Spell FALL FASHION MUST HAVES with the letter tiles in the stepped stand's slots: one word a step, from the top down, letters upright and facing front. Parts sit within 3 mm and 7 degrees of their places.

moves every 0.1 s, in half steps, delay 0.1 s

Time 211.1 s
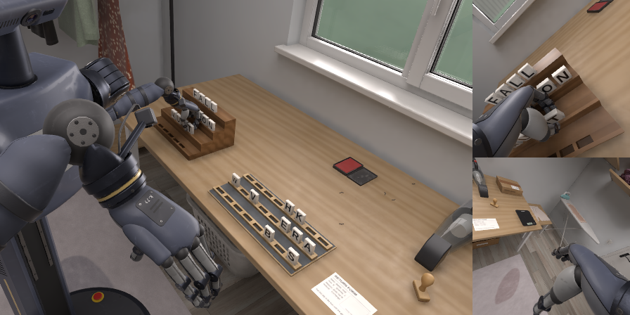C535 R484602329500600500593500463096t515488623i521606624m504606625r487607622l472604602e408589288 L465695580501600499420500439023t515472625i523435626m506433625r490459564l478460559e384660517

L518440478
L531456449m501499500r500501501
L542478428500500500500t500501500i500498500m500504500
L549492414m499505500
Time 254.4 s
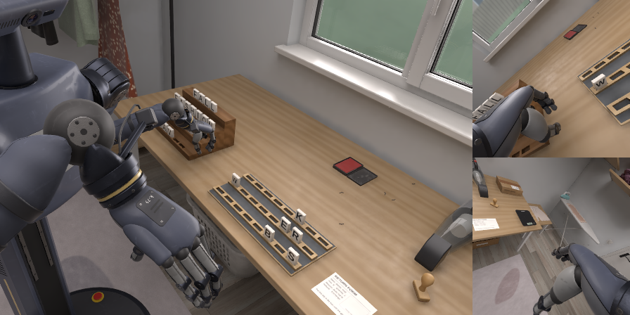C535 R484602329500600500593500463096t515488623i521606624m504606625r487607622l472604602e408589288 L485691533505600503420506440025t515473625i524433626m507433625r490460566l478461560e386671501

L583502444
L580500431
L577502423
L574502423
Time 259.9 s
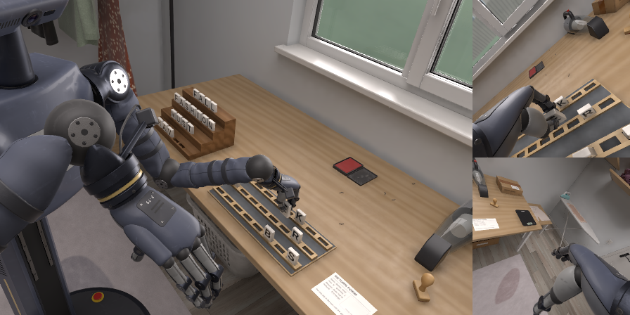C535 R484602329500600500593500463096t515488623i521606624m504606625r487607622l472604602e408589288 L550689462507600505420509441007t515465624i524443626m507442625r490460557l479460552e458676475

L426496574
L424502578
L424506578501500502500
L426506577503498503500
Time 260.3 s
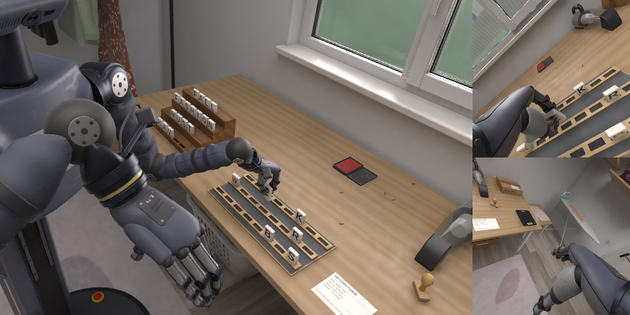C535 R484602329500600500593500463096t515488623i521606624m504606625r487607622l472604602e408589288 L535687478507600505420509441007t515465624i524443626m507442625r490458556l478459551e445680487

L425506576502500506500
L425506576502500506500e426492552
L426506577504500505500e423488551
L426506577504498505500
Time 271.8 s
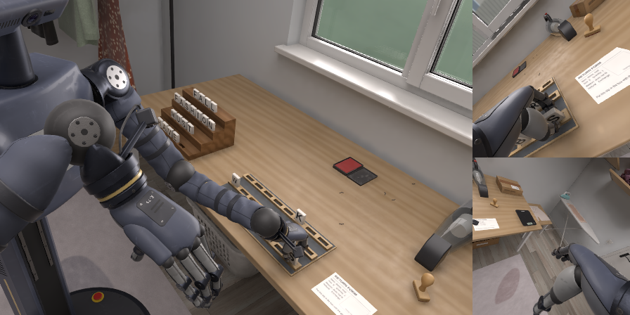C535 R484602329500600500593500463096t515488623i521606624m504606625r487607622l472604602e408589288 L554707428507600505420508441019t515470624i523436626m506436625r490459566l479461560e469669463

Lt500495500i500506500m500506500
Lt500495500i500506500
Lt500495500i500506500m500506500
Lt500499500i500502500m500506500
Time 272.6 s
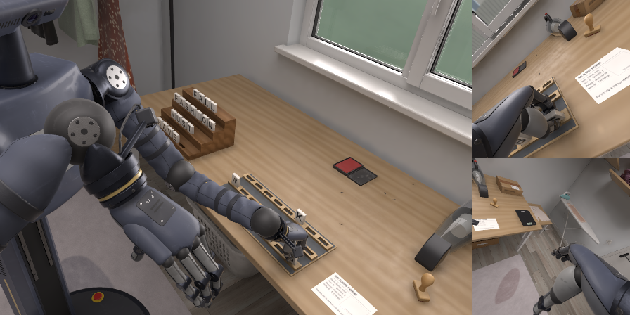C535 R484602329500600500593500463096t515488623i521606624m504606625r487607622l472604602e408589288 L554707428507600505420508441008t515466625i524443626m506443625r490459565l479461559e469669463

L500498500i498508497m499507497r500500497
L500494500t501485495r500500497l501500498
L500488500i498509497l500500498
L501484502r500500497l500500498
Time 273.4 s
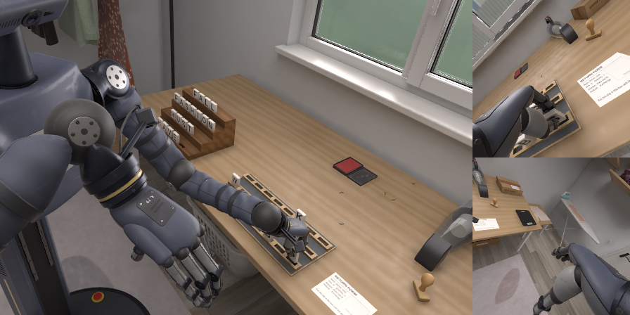C535 R484602329500600500593500463096t515488623i521606624m504606625r487607622l472604602e408589288 L554702428507600505420508441007t515465624i524443626m506442625r490459559l479460554e470669463

L491438517t502485495r500499498l500499498
L479446535
L463466563
L452484584e472518577
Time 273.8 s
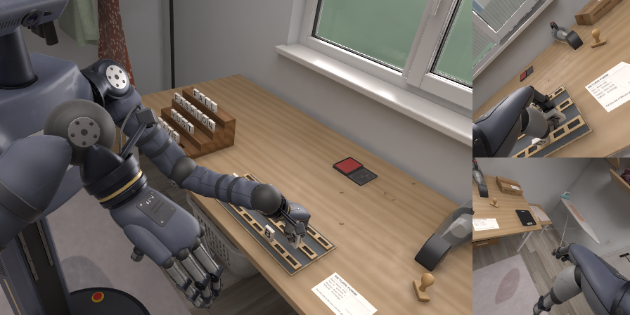C535 R484602329500600500593500463096t515488623i521606624m504606625r487607622l472604602e408589288 L552689431507600505420508441007t515465624i524443626m506442625r490458556l478459551e471668466

L444498593
L444504596
L444506596
L444506596503500503500
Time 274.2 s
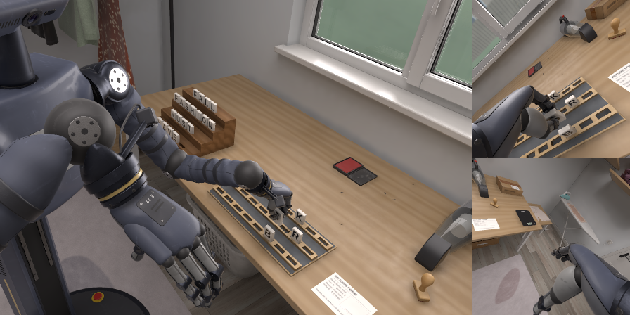C535 R484602329500600500593500463096t515488623i521606624m504606625r487607622l472604602e408589288 L541687451507600504420508441007t515465624i524443626m506442625r490458556l478459551e462673484

L444506596
L445504595503498503500e443490582
L445504595504498505500
L445504595504500505500
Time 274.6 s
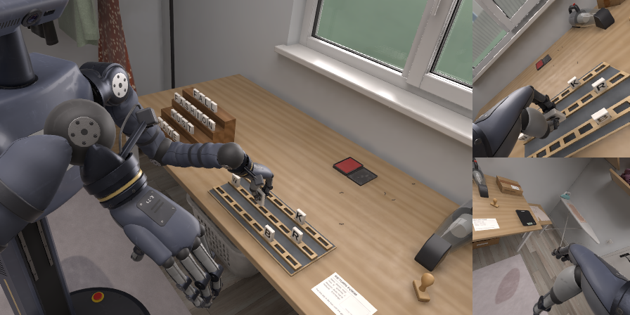C535 R484602329500600500593500463096t515488623i521606624m504606625r487607622l472604602e408589288 L529688472506600506420508441007t515465624i524443626m506442625r490458556l478459551e448673502

L445506595504500505500
L445504595505500506500
L444504593505500506500
L444506593504498505500
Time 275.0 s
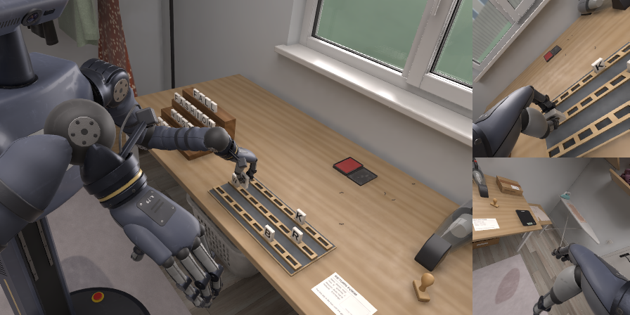C535 R484602329500600500593500463096t515488623i521606624m504606625r487607622l472604602e408589288 L517688493502600508419507441007t515465624i524443626m506442625r490458556l478459551e433669517

L443506595504498505500
L441504593505500506500e418464538
L439504590505500506500e416462529
L435506588505500506500e414464518
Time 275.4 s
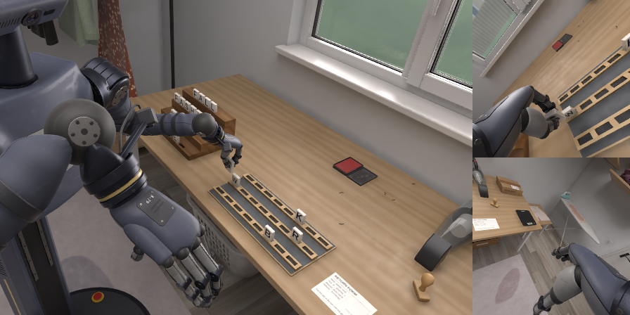C535 R484602329500600500593500463096t515488623i521606624m504606625r487607622l472604602e408589288 L505689513498599511419505441007t515465624i524443626m506442625r490458556l478459551e414662526

L429506580505498506500e409466508
L422504572504498505500
L416504565504500505500
L414506562504500505500e405490455
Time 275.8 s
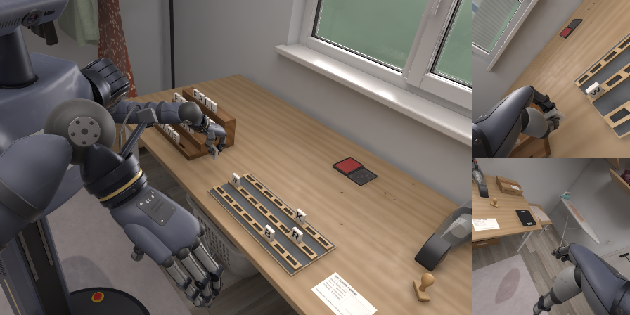C535 R484602329500600500593500463096t515488623i521606624m504606625r487607622l472604602e408589288 L490689531494599514420503441007t515465624i524443626m506442625r490458556l478459551e394655528

L417508569e419514431
L423510577504498502500e438520429
L428512583e455512444
L434512584501500502500e466500463
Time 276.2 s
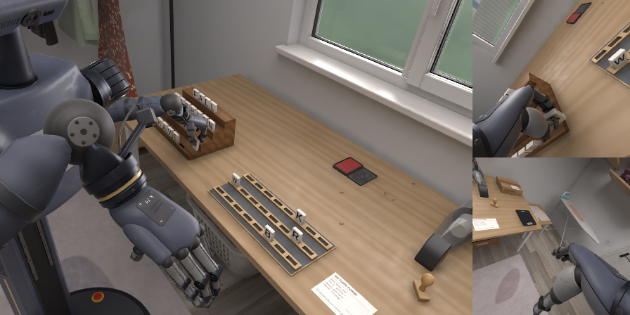C535 R484602329500600500593500463096t515488623i521606624m504606625r487607622l472604602e408589288 L472690546492598516420503441007t515465624i524443626m506442625r490458556l478459551e377656516

L442514575e472486484
L453518560501500502500
L470522539
L483524521
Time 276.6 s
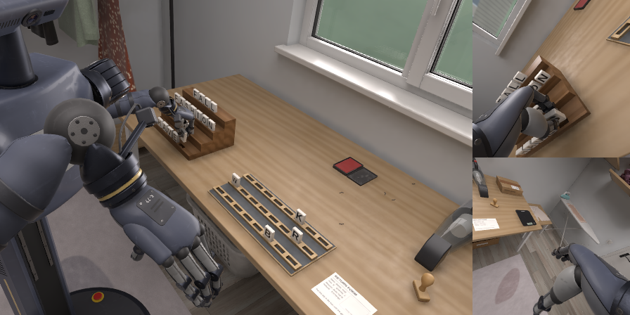C535 R484602329500600500593500463096t515488623i521606624m504606625r487607622l472604602e408589288 L459693562491598516420502441007t515465624i524443626m506442625r490458556l478459551e370654510

L493522511
L500516503
L500510500
hold
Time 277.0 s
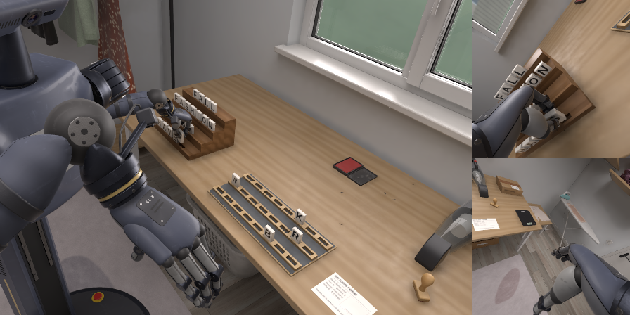C535 R484602329500600500593500463096t515488623i521606624m504606625r487607622l472604602e408589288 L457697566491598517420502441007t515465624i524443626m506442625r490458556l478459551e369654510

hold
hold
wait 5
L504514502499500498500
L507526505497498497500
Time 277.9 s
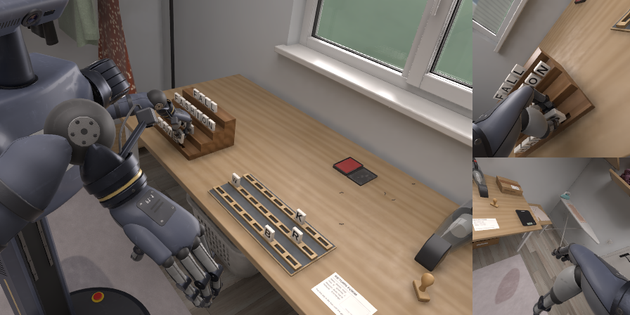C535 R484602329500600500593500463096t515488623i521606624m504606625r487607622l472604602e408589288 L457697566491598517420502441007t515465624i524443626m506442625r490458556l478459551e369654510

L507524505
L503518503
L504514502
L501512502
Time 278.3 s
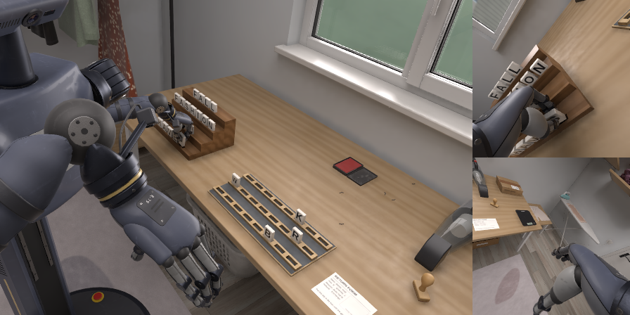C535 R484602329500600500593500463096t515488623i521606624m504606625r487607622l472604602e408589288 L458701566492598516420503440007t515465624i524443626m506442625r490458556l478459551e371656509

L501510502
L502510499
L500510500497500497500
L497510503492500493500
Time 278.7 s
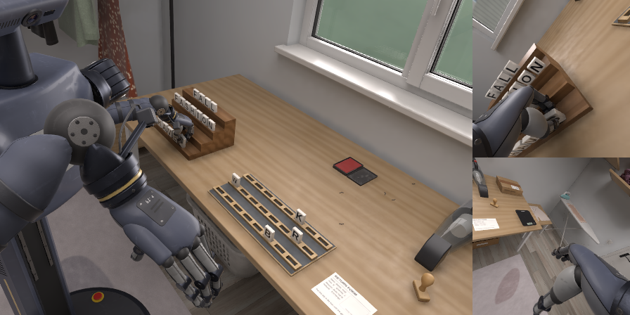C535 R484602329500600500593500463096t515488623i521606624m504606625r487607622l472604602e408589288 L459703566492598516420503440007t515465624i524443626m506442625r490458556l478459551e372657509

L494512505486500488500
L493516508482500487500
L493516508483500488500
L497512505487500490500
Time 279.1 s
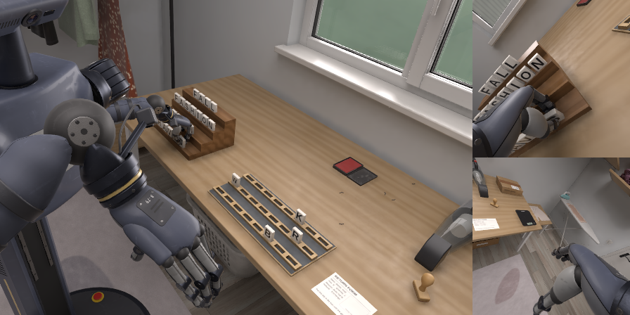C535 R484602329500600500593500463096t515488623i521606624m504606625r487607622l472604602e408589288 L458706567499600506420503440007t515465624i524443626m506442625r490458556l478459551e370655509

hold
L498504501
hold
hold
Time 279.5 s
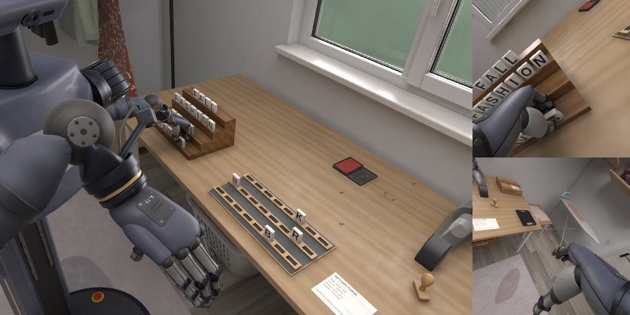C535 R484602329500600500593500463096t515488623i521606624m504606625r487607622l472604602e408589288 L458707568503600500420503439007t515465624i524443626m506442625r490458556l478459551e370654510

Lt501493498i499504499m500504499
Lt500499500i500500501m500501500
Lt500501500i500499500m500499500
Lt500502500i500497500m500497500
Lt500503499i500496499m500496499
Lt500505500i500494500m500495500r500501502l500501501
Lt500503500i500496500m500494500r500501506l501503503
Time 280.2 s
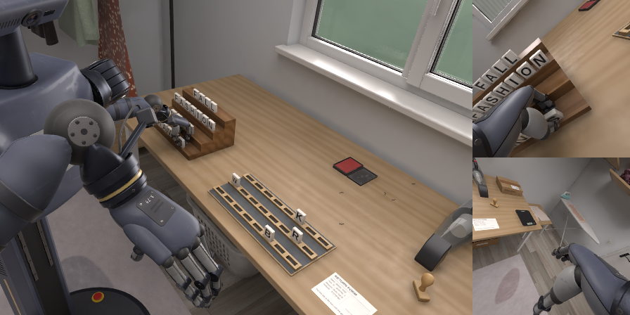C535 R484602329500600500593500463096t515488623i521606624m504606625r487607622l472604602e408589288 L458707568503600500421503439013t515468624i524439626m506440625r490458556l478459551e370654510

Li500498500m500494501r500500505l501502505
L504496502t500502500i500498499m500492500r500501503
L504482502m500491501r500500502
L504460502r500500502l500500502
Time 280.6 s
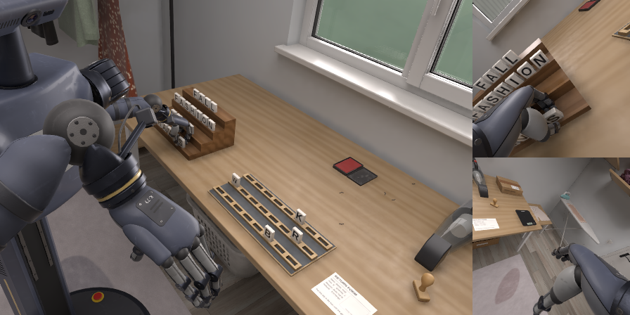C535 R484602329500600500593500463096t515488623i521606624m504606625r487607622l472604602e408589288 L457706567503600500421503439020t515471624i524435625m506437624r490459562l479461556e370654510

L506440501m500494501r500500502
L517430489m500496501r500500502l500500502
L533432474m500500501r500500502e517508509
L550442460t501509500i500491500m500494500r500500502l500500502e541540500
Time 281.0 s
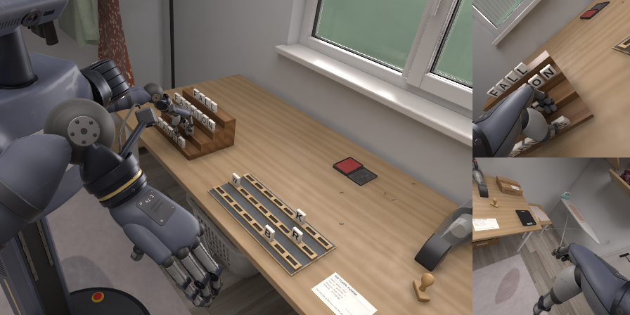C535 R484602329500600500593500463096t515488623i521606624m504606625r487607622l472604602e408589288 L460693566503600501421503439025t514472624i524434625m506430626r490459564l478461558e368650512

L564452449t501518500i500482500m500487499e556546506
L569460442500500503500t500518500i500482500m500485499e556530522
L571464441500502503500i500489500e556514535
L564468446500502503500t500505500m500496500
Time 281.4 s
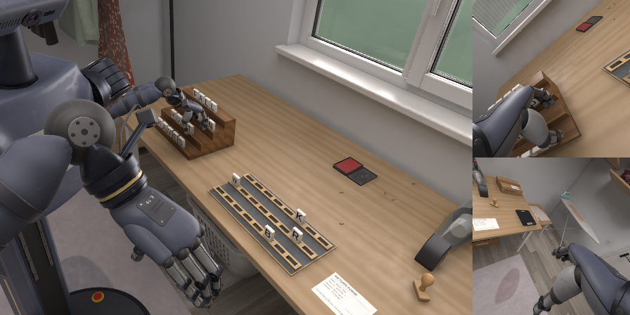C535 R484602329500600500593500463096t515488623i521606624m504606625r487607622l472604602e408589288 L473683554502600501420502439058t515489624i524417625m506417625r490459566l478461560e379659514

L553472455500502503500
L542480466
L530486476498500501500
L517492486
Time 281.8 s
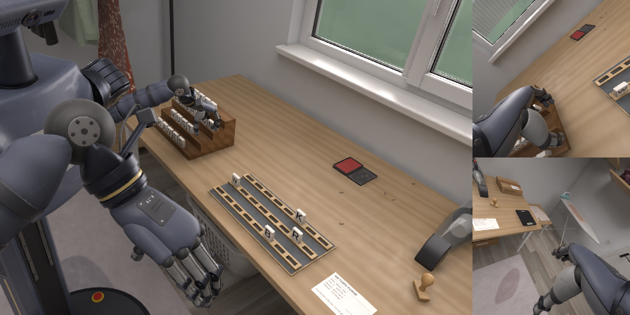C535 R484602329500600500593500463096t515488623i521606624m504606625r487607622l472604602e408589288 L484677545501600500420501440063t515492624i524415625m506414625r490459566l478461560e389660520

hold
L500502497
hold
hold
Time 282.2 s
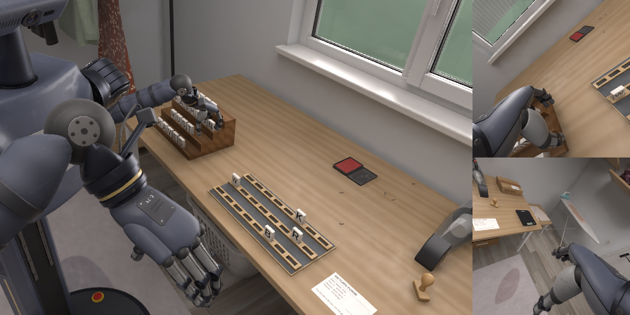C535 R484602329500600500593500463096t515488623i521606624m504606625r487607622l472604602e408589288 L485676544501600500420500440063t515492624i524415625m506414625r490459566l478461560e392660521

hold
hold
hold
hold
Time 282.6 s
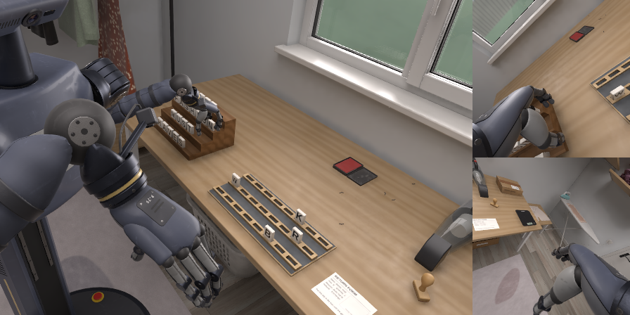C535 R484602329500600500593500463096t515488623i521606624m504606625r487607622l472604602e408589288 L485676544501600500420500440063t515492624i524415625m506414625r490459566l478461560e391660521

hold
hold
hold
hold
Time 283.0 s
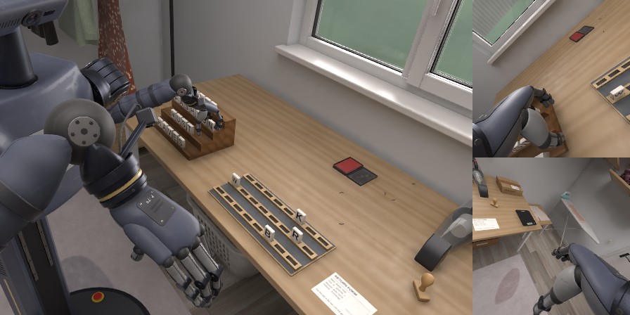C535 R484602329500600500593500463096t515488623i521606624m504606625r487607622l472604602e408589288 L485676544501600500420500440063t515492624i524415625m506414625r490459566l478461560e391660521

done
